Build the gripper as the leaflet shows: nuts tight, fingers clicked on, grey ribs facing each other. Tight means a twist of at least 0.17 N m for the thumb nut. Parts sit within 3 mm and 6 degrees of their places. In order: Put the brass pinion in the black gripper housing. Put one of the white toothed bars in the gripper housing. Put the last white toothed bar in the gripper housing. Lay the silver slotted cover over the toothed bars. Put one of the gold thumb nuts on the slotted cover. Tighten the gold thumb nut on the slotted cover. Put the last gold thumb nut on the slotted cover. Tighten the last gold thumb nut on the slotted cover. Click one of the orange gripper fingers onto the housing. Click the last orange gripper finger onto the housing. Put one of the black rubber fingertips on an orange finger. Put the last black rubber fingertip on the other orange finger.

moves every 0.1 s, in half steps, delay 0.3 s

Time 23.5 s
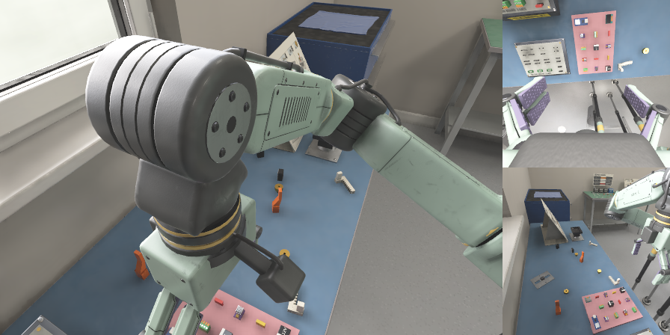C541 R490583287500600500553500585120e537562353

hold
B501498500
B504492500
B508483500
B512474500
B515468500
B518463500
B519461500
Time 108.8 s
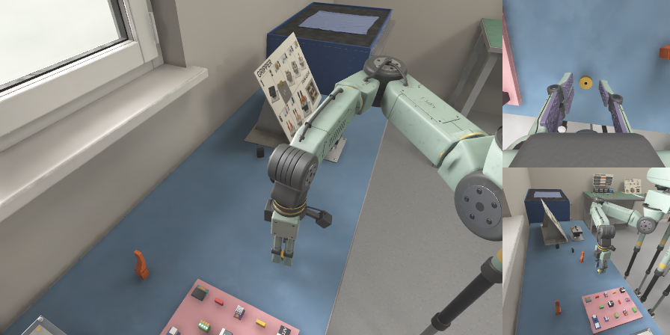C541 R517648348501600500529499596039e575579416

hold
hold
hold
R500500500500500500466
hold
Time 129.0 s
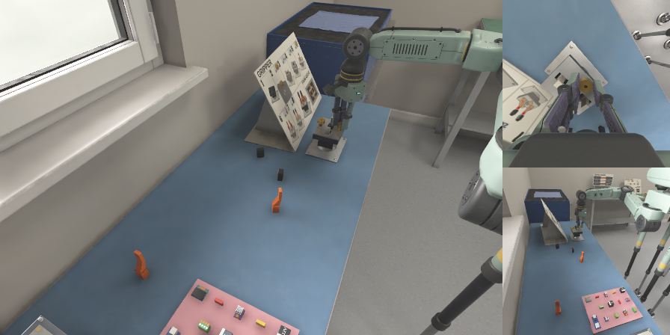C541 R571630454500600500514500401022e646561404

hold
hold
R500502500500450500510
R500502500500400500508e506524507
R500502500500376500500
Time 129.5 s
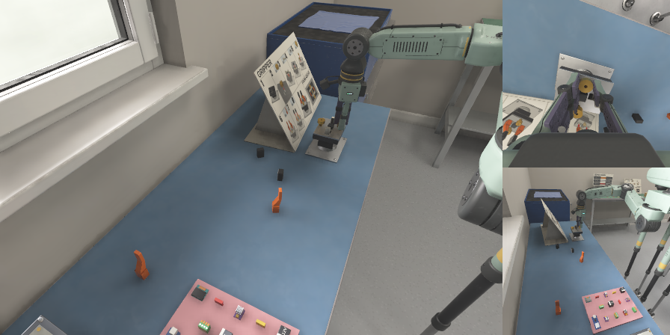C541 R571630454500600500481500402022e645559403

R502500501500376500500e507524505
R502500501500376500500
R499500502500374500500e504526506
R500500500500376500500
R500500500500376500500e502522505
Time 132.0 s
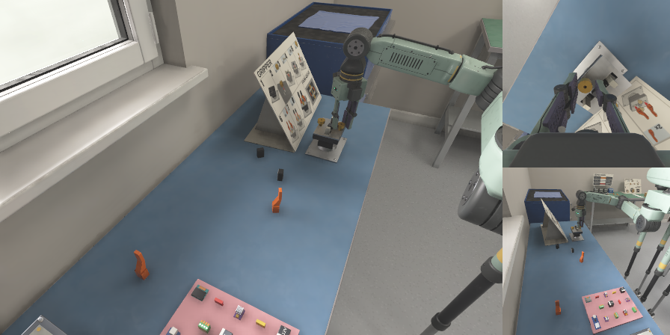C541 R571630454500600500411500454031e647583408

R500500500500496500500
hold
R500500500500502500486
R500500500500510500500
R500500500500524500500
R500500500500562500500e497494501
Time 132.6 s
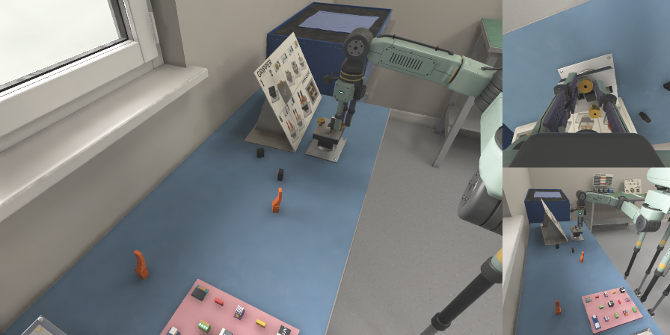C541 R571630454500600500431500428030e647583408

R500500500500598500500
R500500500500618500493e503488497
R500500500500622500504
R498500499500624500500e501486498
R498500499500622500500
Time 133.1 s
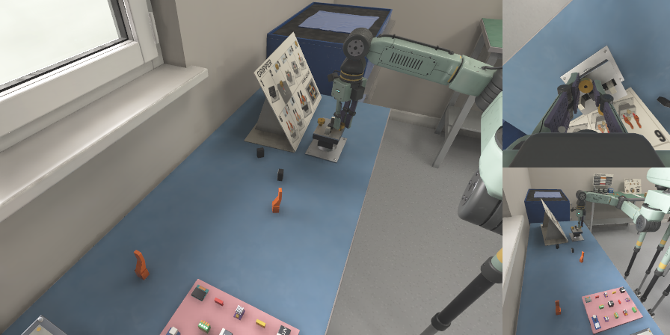C541 R571631454500600500405500470023e647582408

R498500499500620500500e501488498
R498500499500622500500
R498500499500624500500e502482496
R498500499500624500500
R498500499502624501500e502482496
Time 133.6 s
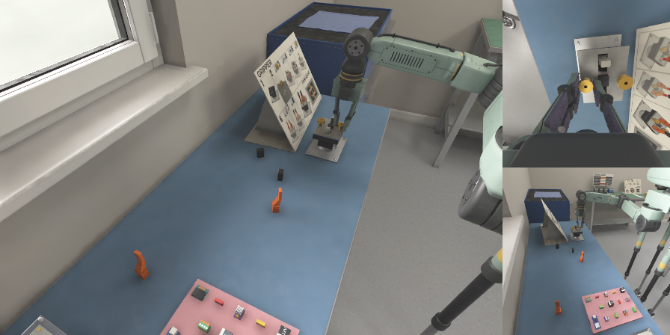C541 R571631454500600500428500570023e647579408

R498500499502622501500
R498500499502620501500e502482496
R497500501500620500500
R497500501500624500500e499482497
R497500501502624501500
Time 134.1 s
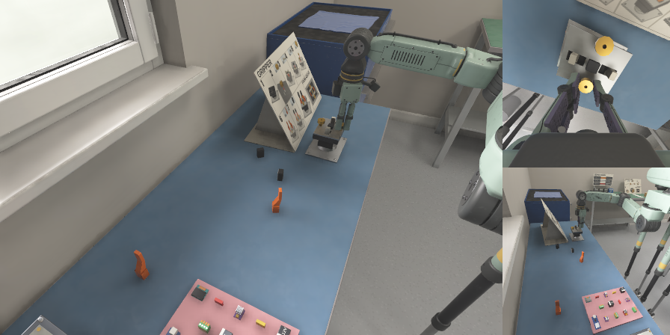C541 R571631454501600500528500596023e648575407

R498502499502624501500e500480496
R497502501502624501500
R497502501502622501500e498476495
R497502501502622501500
R497502501502622501500e495474496
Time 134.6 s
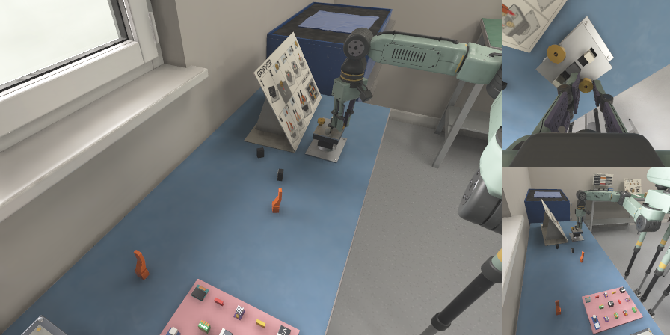C541 R571631454500600500598500520023e647571406

R497502501502622501500
R497502501502622501500e493472495
R497502501500622500500
R497502501500622500500e491470494
R497502501500614500500
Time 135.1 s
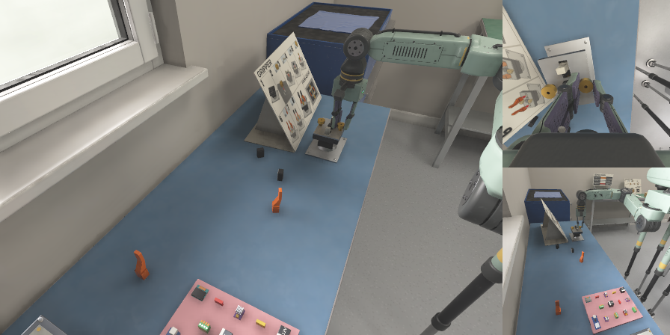C541 R571631454500600500564500423023e647565405

R498502499501576498500
R500502500501530498500
hold
hold
R500502500500452500510e504510502
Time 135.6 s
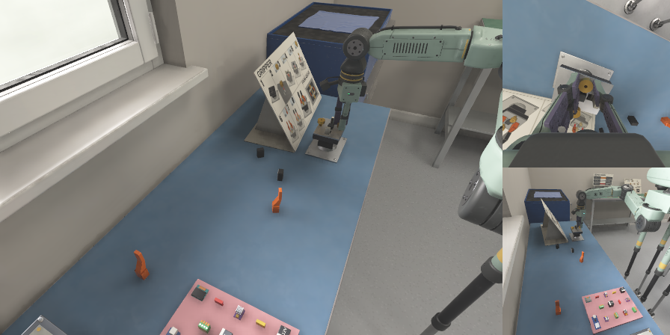C541 R571631454501600500483500401023e645560404

R500502500500402500508
R500502500500378500500e509528506
R500502500500374500500
R500502500498374499500e504524506
R502502501498374499500
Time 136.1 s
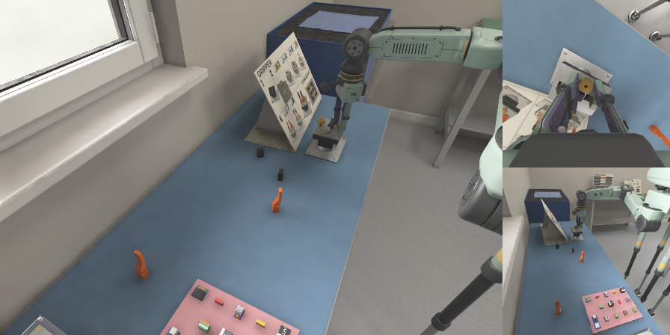C541 R571631454500600500525500403031e646563404

R499502502498374499500e502524505
R500502500500374500500
R500502500500372500500e500520504
R500502500500374500500
R499502502501376498500e498518506
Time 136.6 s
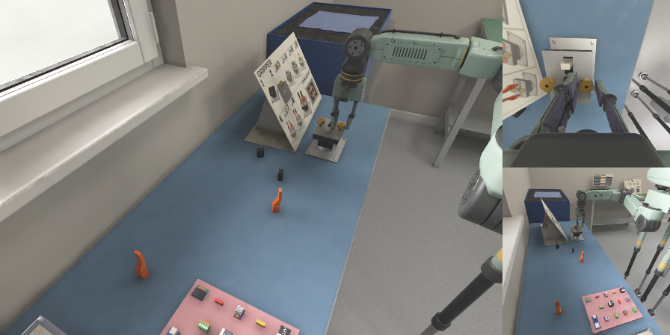C541 R571631454500600500597500478031e647570406

R497502501501374498500e501516503
R500502500499376497500
R501502498498374499500e498516504
R500500500500378500500
R500498500500376500500e502512501
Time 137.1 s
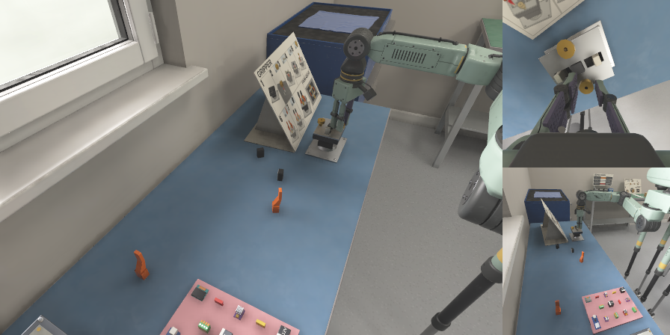C541 R571631454500600501563500578031e647575407

R500500500500374500500
R499500502500374500500e499510502
R500500500500374500500
R497502497500376500500e499510502
R498502499500374500500
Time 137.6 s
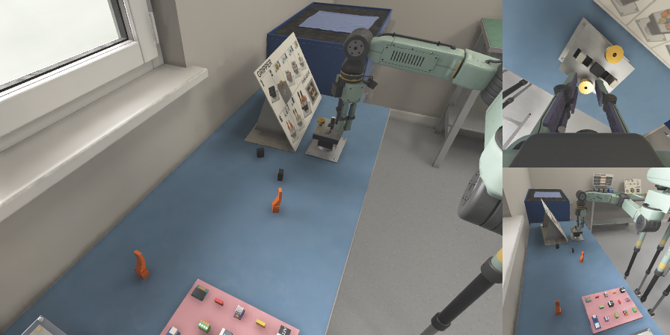C541 R571631454500600500460500591031e648579407

R500502500500376500500e497508503
R500502500501376498500
R501502498501386498500e500504500
R499502497500424500500
hold
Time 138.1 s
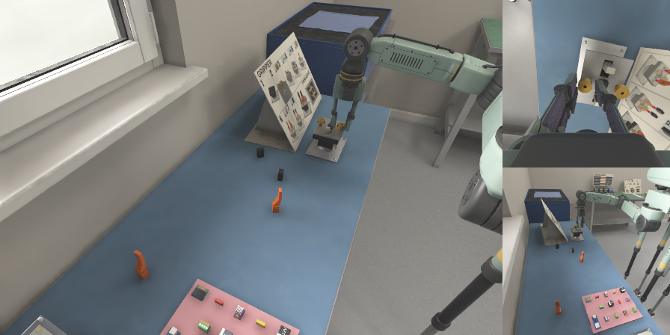C541 R571631454500600500400500506031e647582408

hold
R502500501500500500500
hold
hold
R499500502500510500486
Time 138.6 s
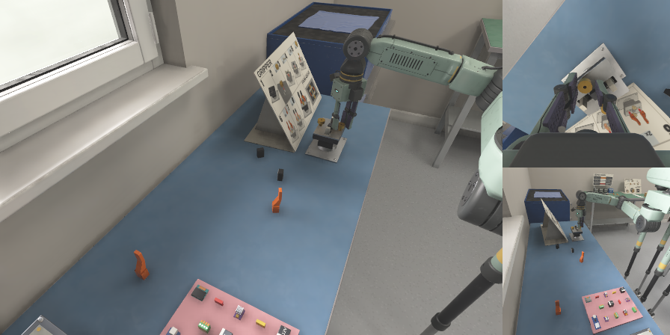C541 R571631454500600500408500462031e647582408

R499500502500526500500
R500500500500562500500
R499500502500596500500e497490501
R497502501500618500500
R497502501500620500500e501486498
